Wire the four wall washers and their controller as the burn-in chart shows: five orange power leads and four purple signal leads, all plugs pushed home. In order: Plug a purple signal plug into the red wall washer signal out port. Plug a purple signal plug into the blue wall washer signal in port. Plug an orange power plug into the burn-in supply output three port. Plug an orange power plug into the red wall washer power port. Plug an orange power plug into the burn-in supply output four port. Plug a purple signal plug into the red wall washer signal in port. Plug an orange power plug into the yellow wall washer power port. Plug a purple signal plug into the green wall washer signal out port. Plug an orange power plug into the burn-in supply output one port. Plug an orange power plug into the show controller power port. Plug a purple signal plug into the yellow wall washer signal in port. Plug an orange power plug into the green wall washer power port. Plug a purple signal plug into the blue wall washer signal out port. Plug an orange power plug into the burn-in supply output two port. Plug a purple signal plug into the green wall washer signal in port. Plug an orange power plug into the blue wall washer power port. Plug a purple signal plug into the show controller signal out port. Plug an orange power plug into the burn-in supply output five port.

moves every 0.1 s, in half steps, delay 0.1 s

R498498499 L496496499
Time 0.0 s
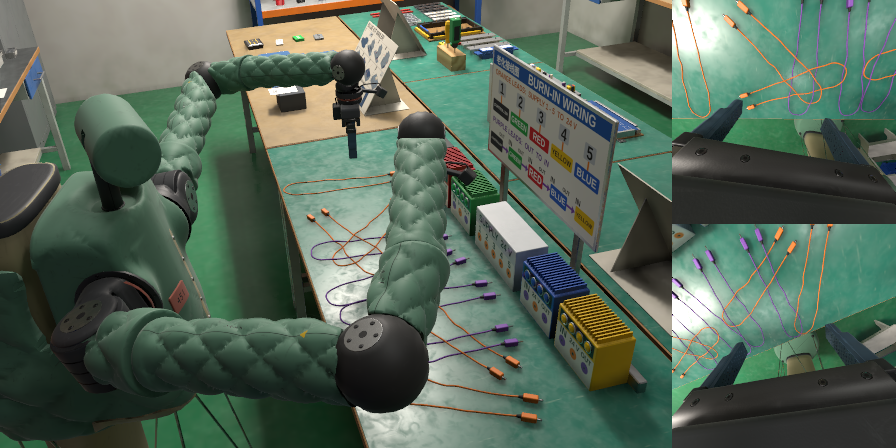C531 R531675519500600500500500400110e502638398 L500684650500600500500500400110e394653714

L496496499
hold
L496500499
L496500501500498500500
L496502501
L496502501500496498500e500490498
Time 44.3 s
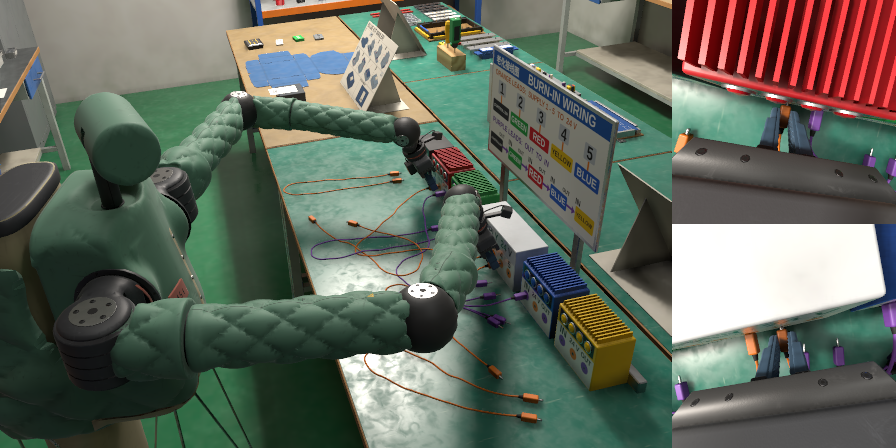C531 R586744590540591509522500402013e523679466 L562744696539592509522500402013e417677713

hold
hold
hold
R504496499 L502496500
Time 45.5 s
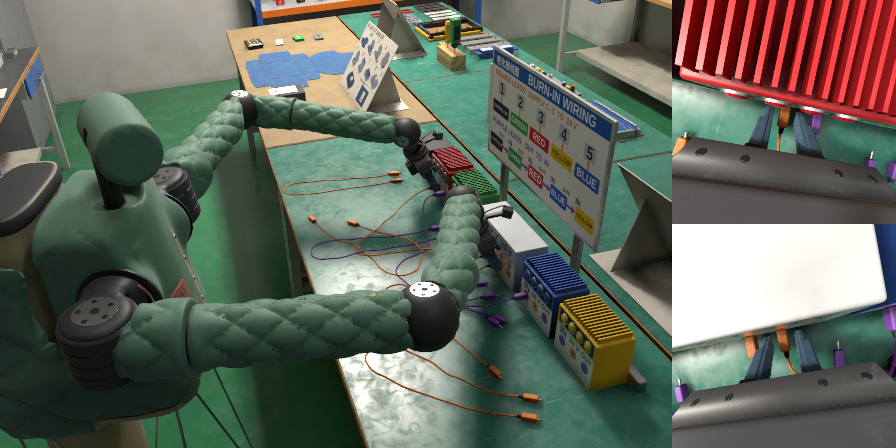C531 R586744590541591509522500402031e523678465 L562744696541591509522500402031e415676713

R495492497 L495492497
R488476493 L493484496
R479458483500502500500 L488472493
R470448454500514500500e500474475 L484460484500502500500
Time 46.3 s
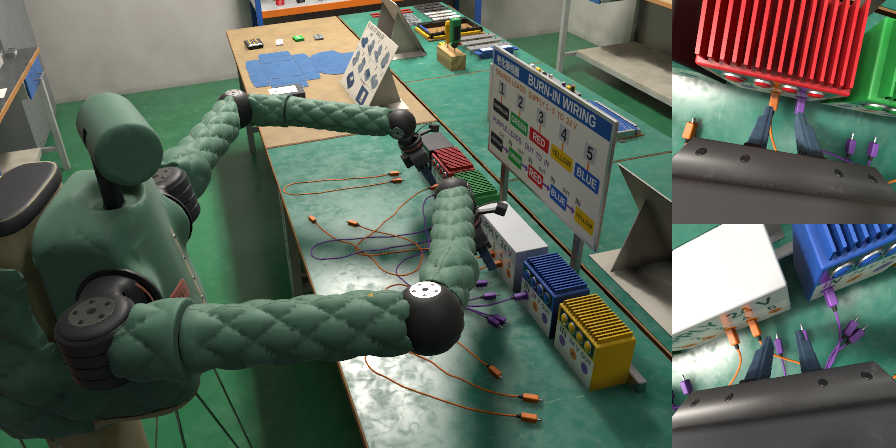C531 R578734571543590500499500400031e523669449 L558735688541591508518500402031e412675714

R484498397500538500500 L496488443500508500500
R484498395500538502500e493508440 L496492441500508500500
R483498397500538502500e490502445 L496494443500508500500
R484496395498538500500e490502445 L497496439500508500500e529498493
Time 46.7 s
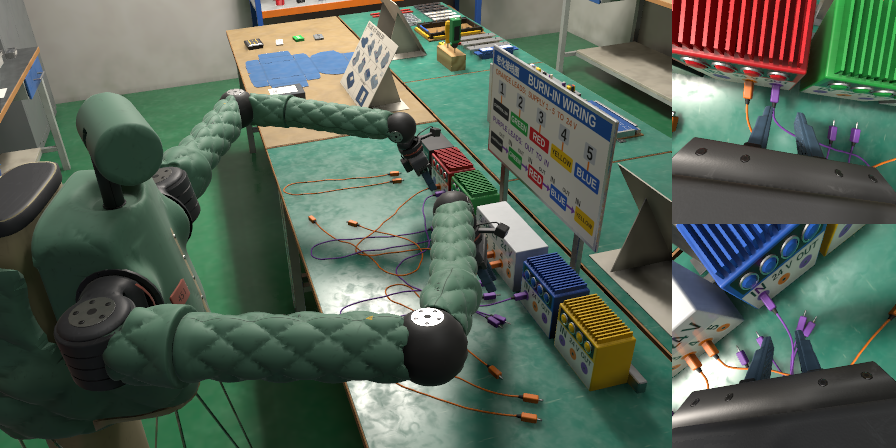C531 R575734551541590489473501404031e521669435 L557733677542591506513500401031e414675714

R484498393498538500500e488508443 L497502439500508500500e532498494
R486492394500538500500e486502444 L501496440500508498500e533484494
R484502393500538502500e485506440 L498506443500508500500e534496489
R484500395500538502500 L500502442500508500500
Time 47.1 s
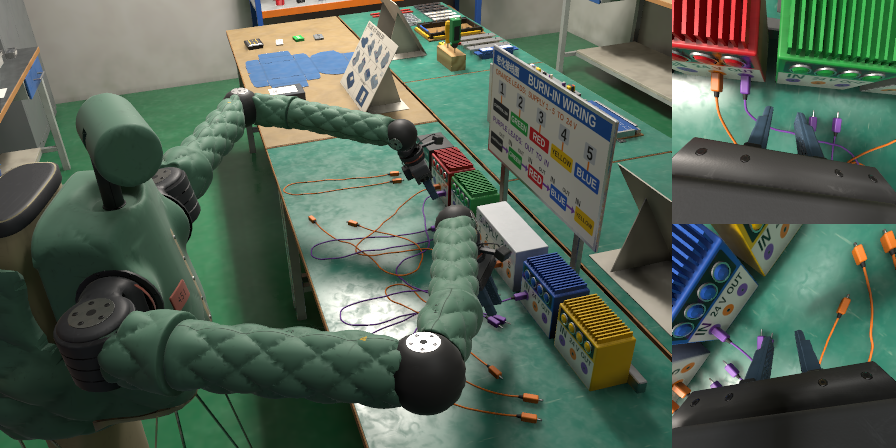C531 R572734529537591478448501414031e517669420 L558735665542591503507500400031e418674713

R484502397498538500500 L500506442500508500500
R484510405498536500500 L499510447500506498500
R486516413500532500500e482514453 L498512451500506498500
R487518431500522500500 L499510461e527498493
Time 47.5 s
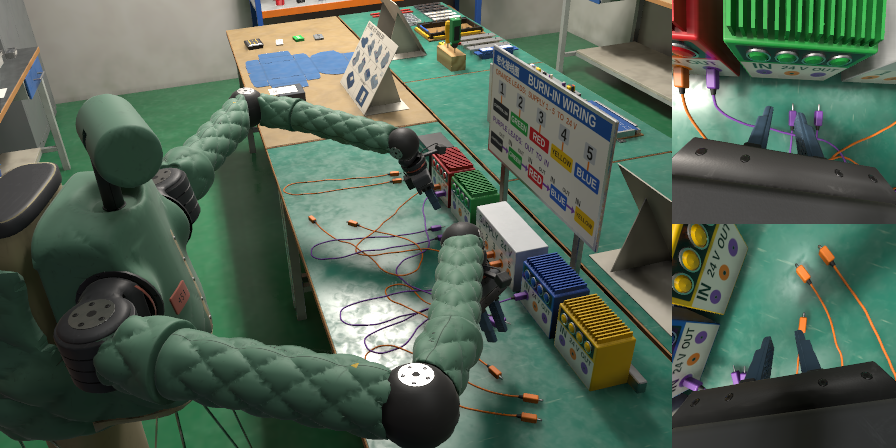C531 R570736510530591470429501430031e513671407 L558737654543590501503500400031e422674712

R491514449500514500500 L497508472
R493506473 L499502486
L497502495
hold
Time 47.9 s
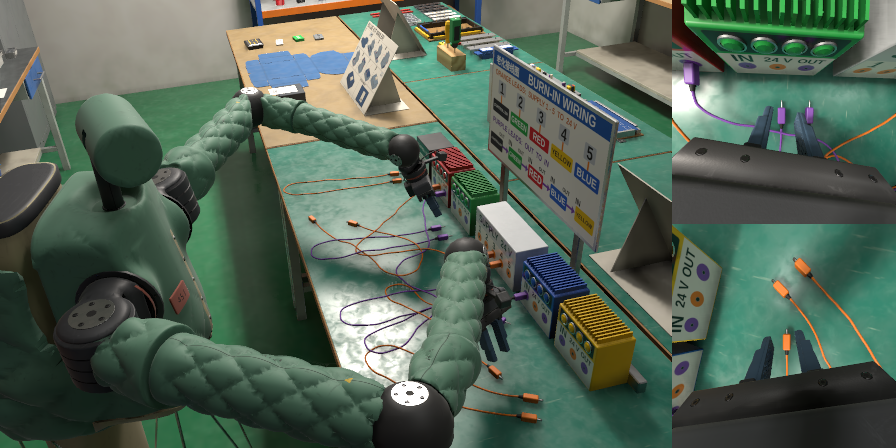C531 R568739503528591468424501435031e510671402 L558739651543590501502500400031e424674711

hold
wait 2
L500494498
hold
hold
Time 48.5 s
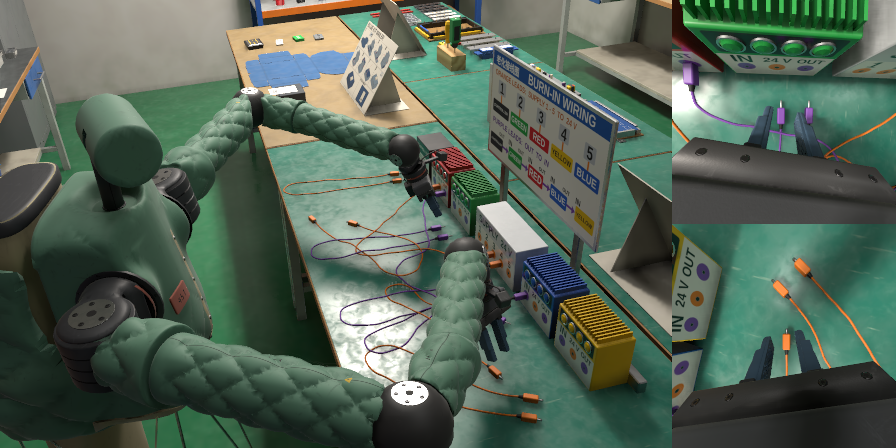C531 R568738503528591468424500435031e510671402 L558738650543590501502500400031e424674711

hold
R498506500500508500500 L496502499500496500500
R497514503500514500500 L496512499500488500500
R495524505500520500500 L496522499500480500500
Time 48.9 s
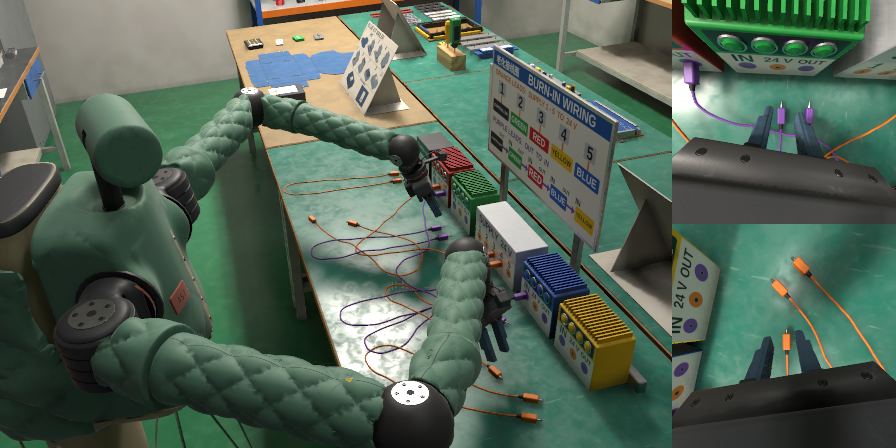C531 R568740504526591467421500438031e511673404 L558740651543590502506500400031e424674711

R497528503500524500500 L495530497500476500500
R496534501500524500500 L495534497500476500500
R496534501500520500500 L495534497500480500500
R496532501 L497530497
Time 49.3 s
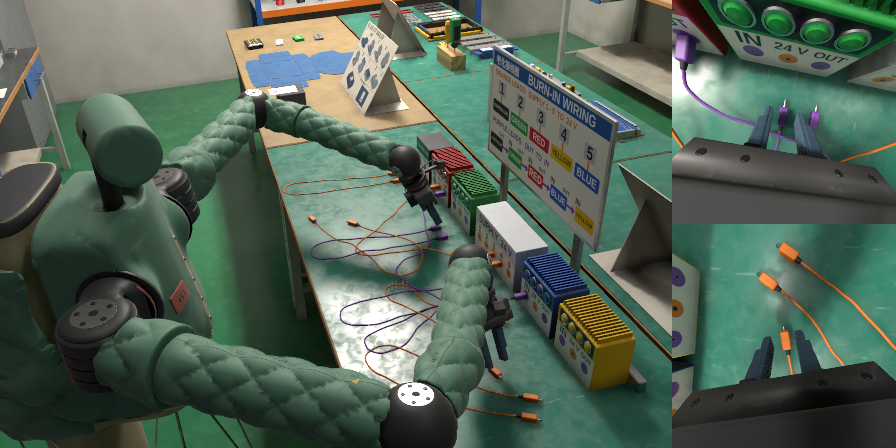C531 R568747504520591463413500452031e513678407 L557747651542590509522500402031e427675710

R496528501500504500500 L497528497
R498520499 L498518499
R498510499 L496510499
R498502499
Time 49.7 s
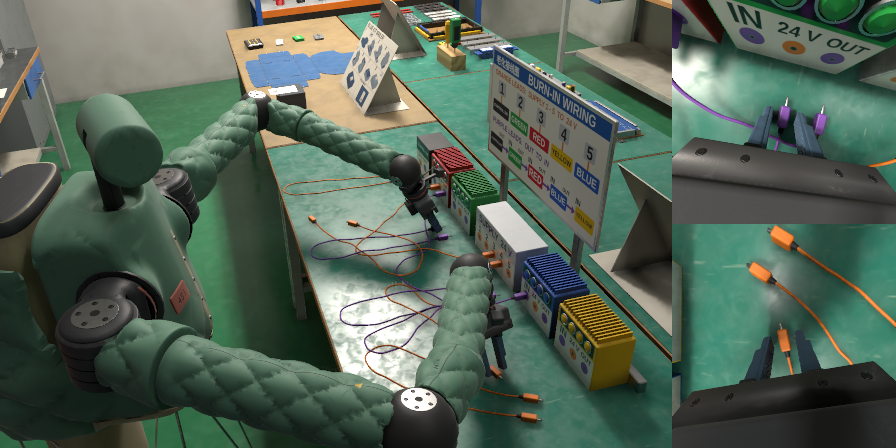C531 R568752505520591462412500453031e513681408 L557752651542590510523500403031e428676710

L498498499
R500498498500500500469 L500496498500498500469
hold
hold
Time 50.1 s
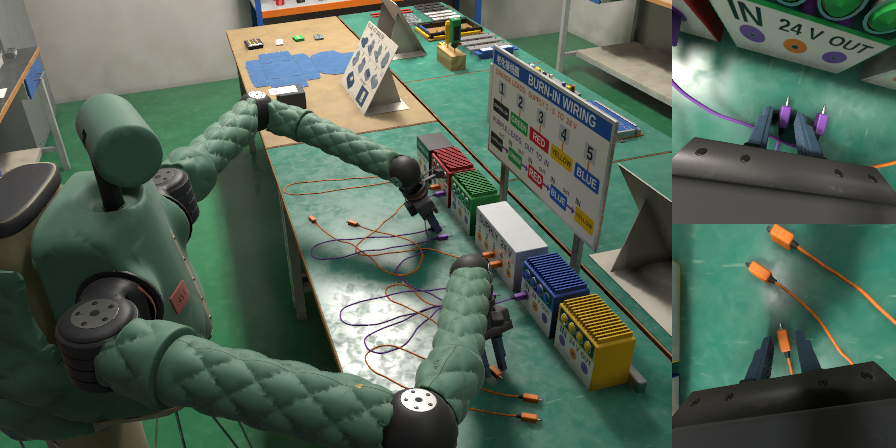C531 R568752505520591462412500453021e513681408 L557752650541591510523500403013e428676710

R498496499
hold
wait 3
R492478510 L496482499
R486460520500498500500 L496468499
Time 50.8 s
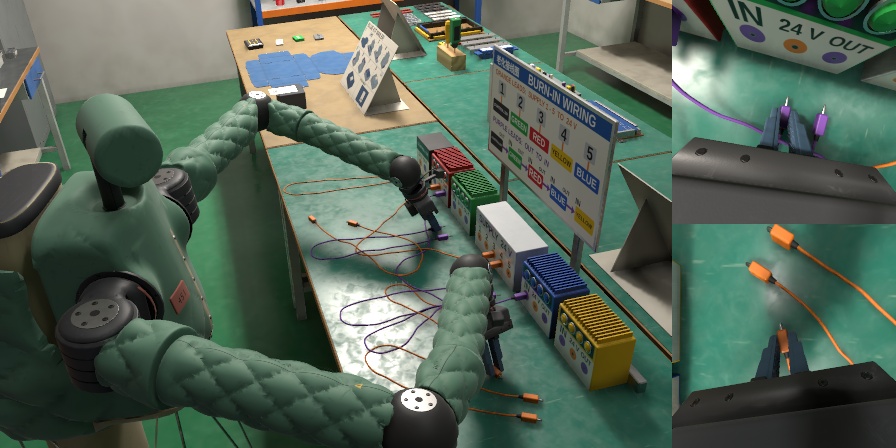C531 R568752505519591462412500453013e513681409 L557752651541591510523500403013e428676710

R488442519500490500500e508474515 L493452504
R498442507500480500500e501468504 L490446511
R510452498500470500500e497472495 L489444523500502500500e500496498
R519468493500466500500e496482491 L490452533e484492504
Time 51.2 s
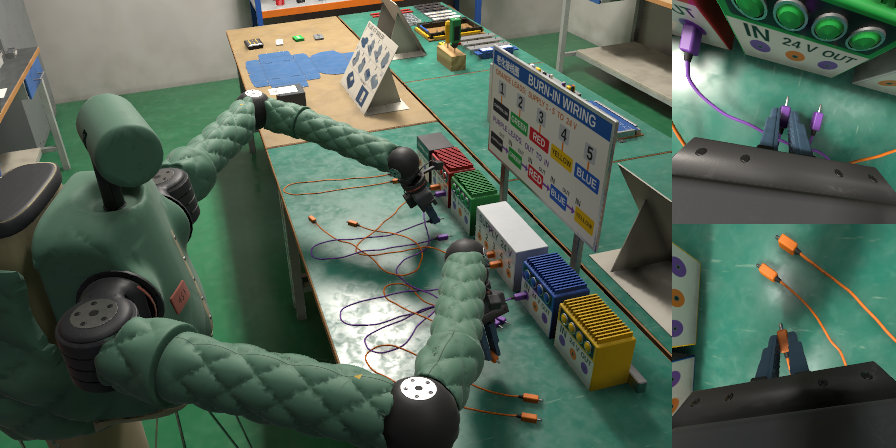C531 R567741508523591465417500445013e513674408 L556743652541591510523500403013e424675711

R525480494500464500500 L491466548
R530482495502462500500 L491474556
R530488495502460500500 L490486558
R533490492501462498500 L490490558
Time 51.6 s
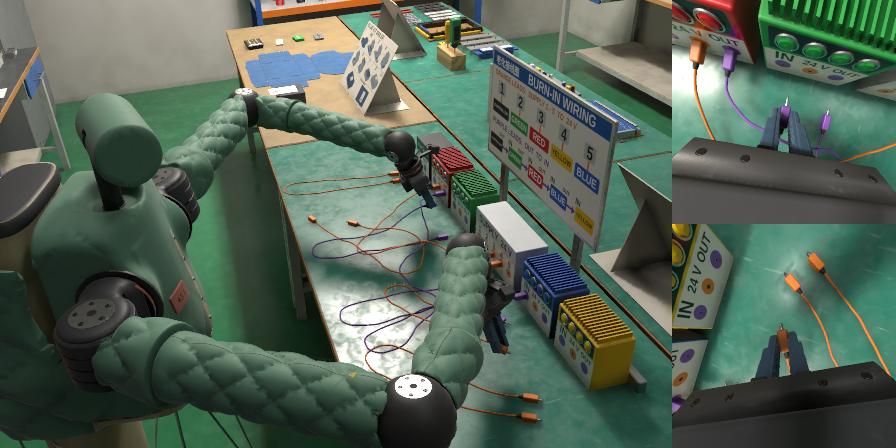C531 R572738507531591472434500425013e511672404 L554737663541591509523500403013e417675713

R531492492500462498500e496498491 L491494556
R533494492500462500500e496500491 L492494558502500500500
R533496494500462500500e496500491 L490496560
R531498492502464500500 L490496558
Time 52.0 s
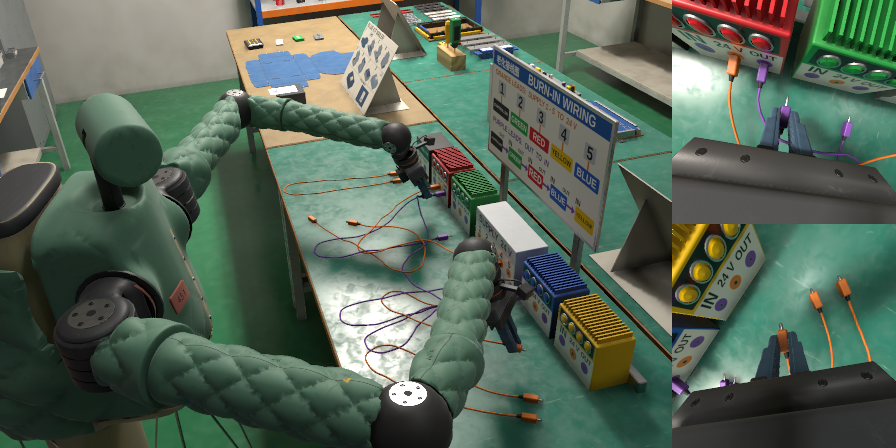C531 R579737506538591481457500410013e509670400 L553737675541591510523500403013e411676714

R533498492502462500500 L490496560
R533498494500462500500 L492496558
R533498494500462500500 L492496560
R532498494500462500500e496504493 L492496560500502500500
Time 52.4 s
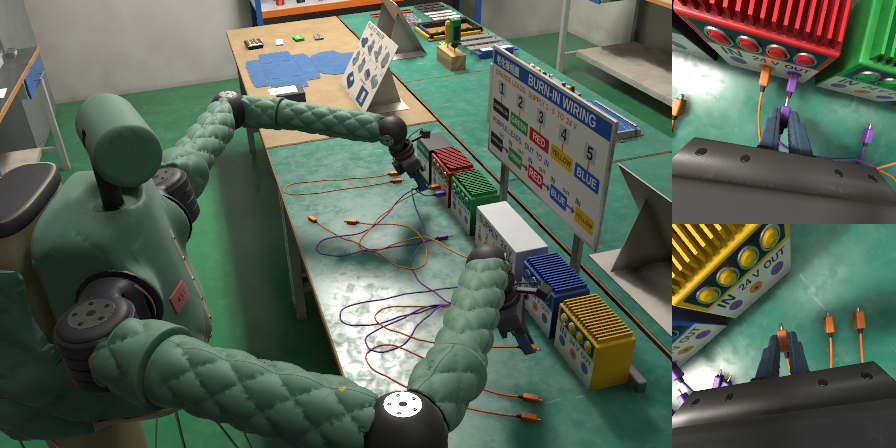C531 R587737505541591492482499402013e507671396 L551737687541591510523500403013e406677715

R532498494502462500500 L496496559
R532496496501462498500 L498496558
R530496497500464500500 L503496555
R530498497500470500500 L510496547
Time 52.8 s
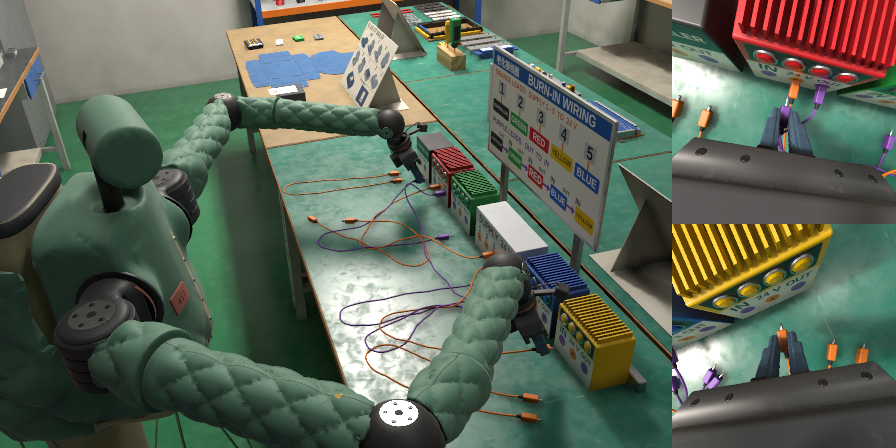C531 R593737504542591504509500400013e506672393 L551737699541591509522500402013e403678715

R533500500500480500500 L515498533e530492497
R533500500502490500500 L517498518e532492494
R521498503 Le528494495
L502496500
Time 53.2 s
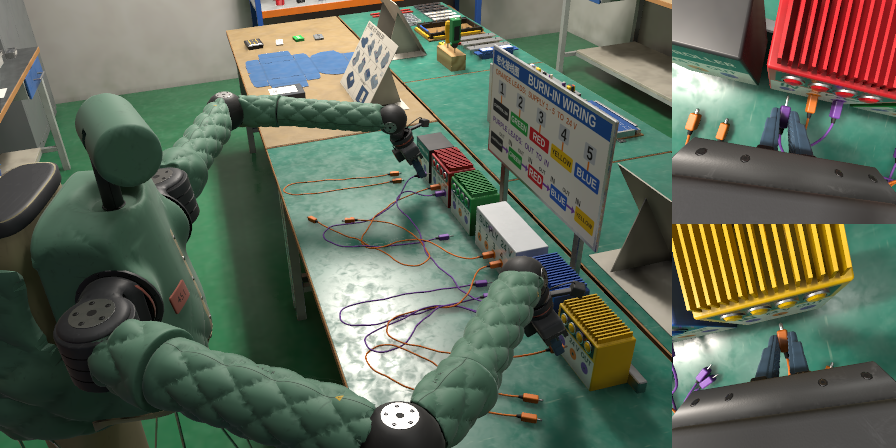C531 R600738505541591509522500402013e507673395 L554737706541591509522500402013e406677715

R498496499500500498500
R497494497
L500496498
hold
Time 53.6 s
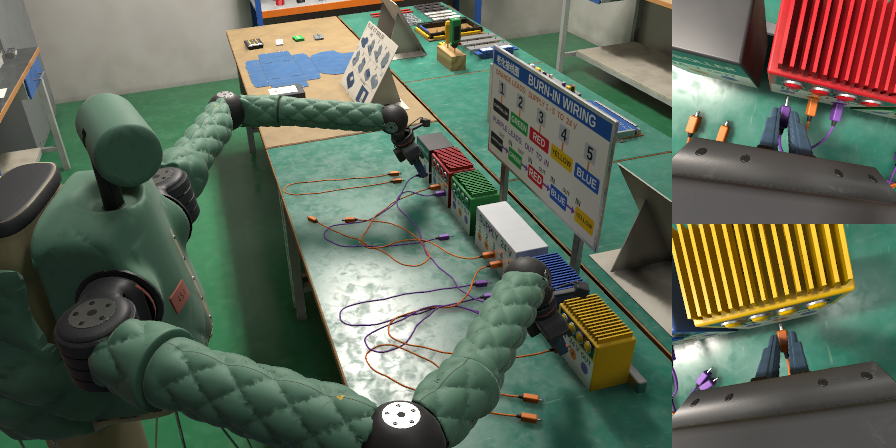C531 R601738505542591509522500402013e507673395 L554737706541591509522500402013e405677715

hold
hold
hold
R498510499500500498500 L498508499
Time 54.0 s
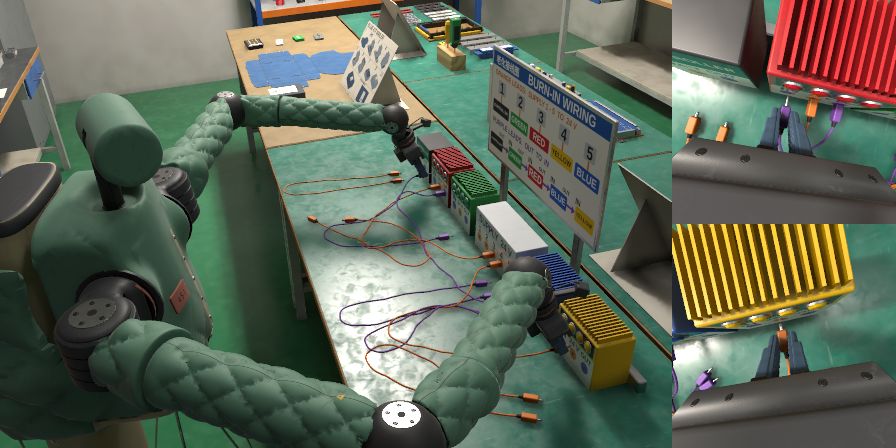C531 R601738505541591509522500402013e507673395 L555737706541591509522500402013e406677715

R498524500501500496500 L500522498
R498532500 L500530498
R500526500 L501524498
R502514500 L501512498
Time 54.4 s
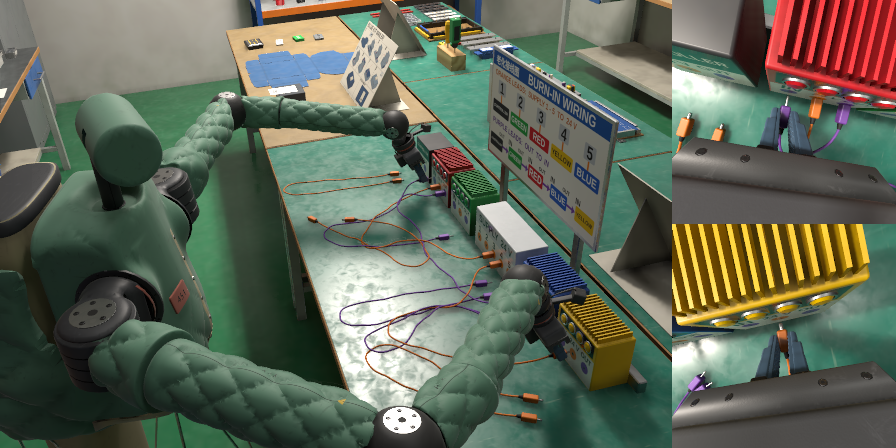C531 R601744505543590509522500402013e507677395 L555743706541591509522500402013e407677715

R504504499 L504504499
R508498500 L507498502
R513498501 L513496503
R515498502 L517496504
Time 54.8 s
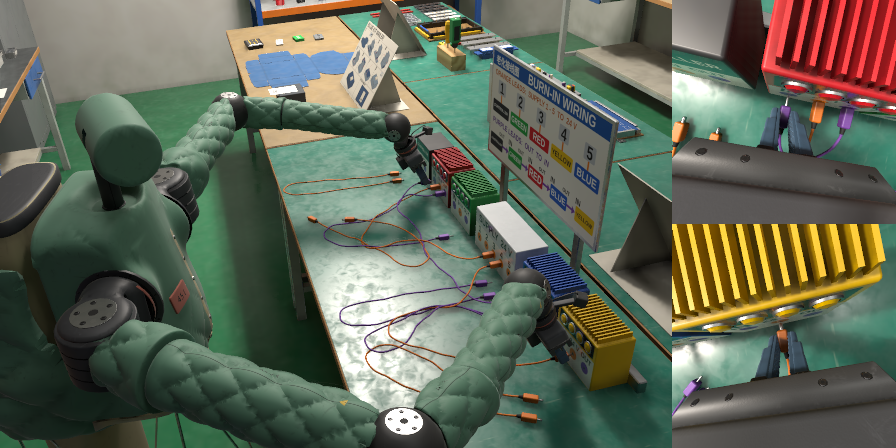C531 R603744505543590509522500402013e508677396 L557744706541591509522500402013e409677715

R517498502e514502523 L521496503
R519498501e513502519 L524496504e539492492
R521498503 L524496504
R519498503 L521498503
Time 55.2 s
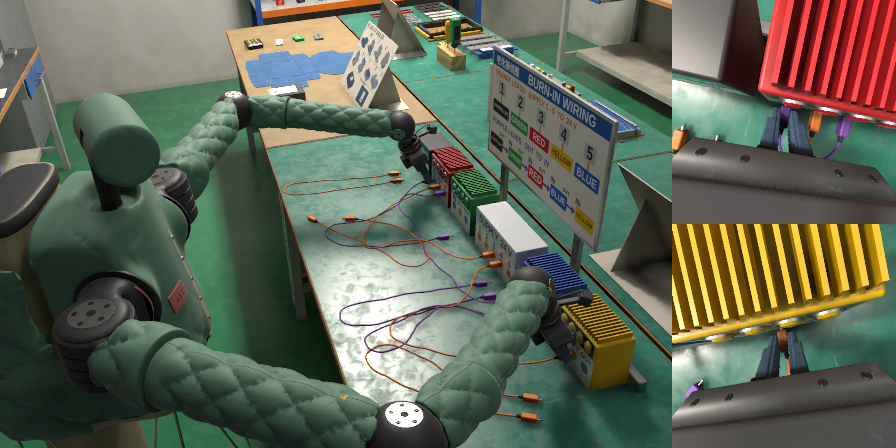C531 R605744506542590509522500402013e509677399 L560744707540591509522500402013e413676714

hold
hold
R504498501 L504498501
R496498499 L496498499
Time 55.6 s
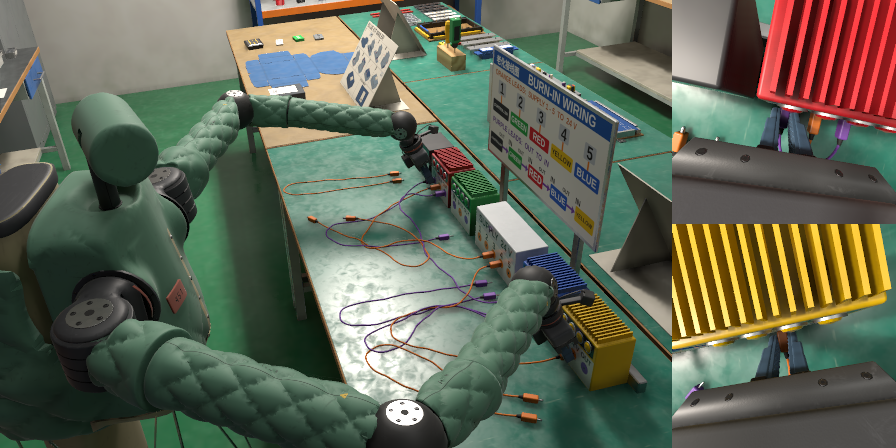C531 R605744506542590509522500402013e509677399 L560744707540591509522500402013e413676714

R495498497 L495496497
R495498497 L495496497
hold
hold
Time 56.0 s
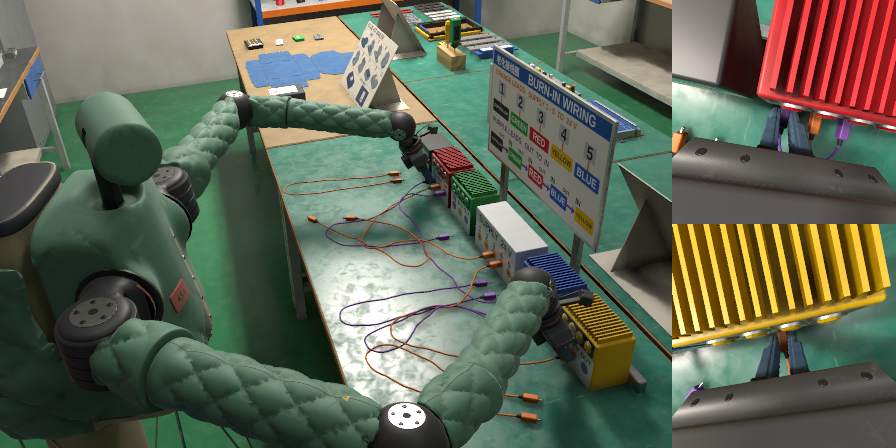C531 R605744506543590510522500402013e508677398 L560744707541591509522500402013e412676714

R497498497500500500518 L497496497500500500518
hold
hold
hold
R494490500 L493484496
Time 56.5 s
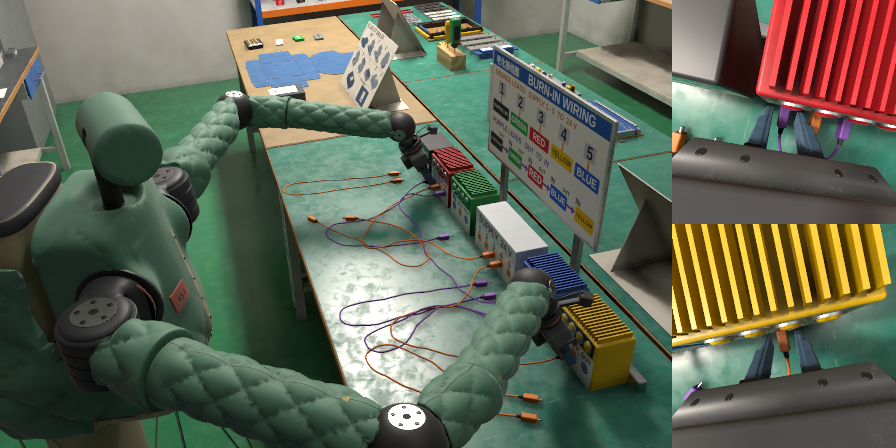C531 R605745506543590509522500402031e508677397 L560744707541591509522500402031e411676714

R489482499 L485464489
R483470498 L480450468
R476460502 L482446435
R468460510e504482509 L489460408
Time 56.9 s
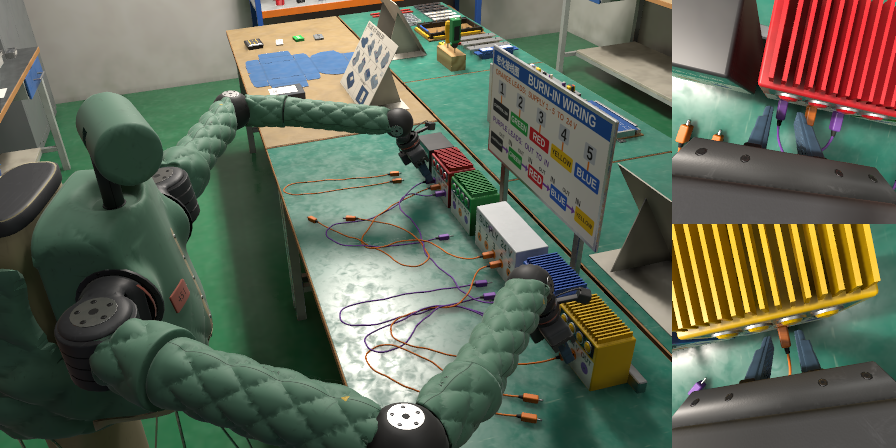C531 R602741506543590509522500402031e507675396 L557738703542590509522500402031e408676715

R466466519500502502500 L499476397e535494493
R463472526 L506490391e549492490
R465476532 L509494388500502500500e555486488
R463484532 L508498391e559490487
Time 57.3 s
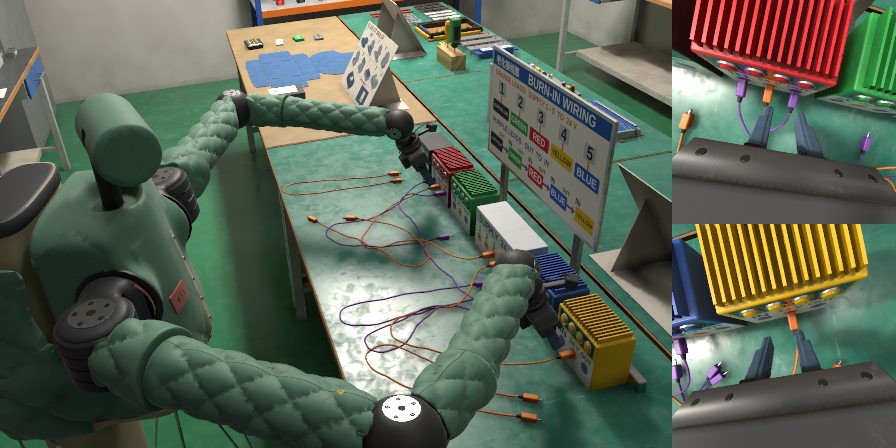C531 R596734510543590509521500402031e508671397 L557734682542590509522500402031e414675714

R464484536 L507494389
R464486536499502502500 L508498391
R465490540 L507500389
R468492537 L507508397
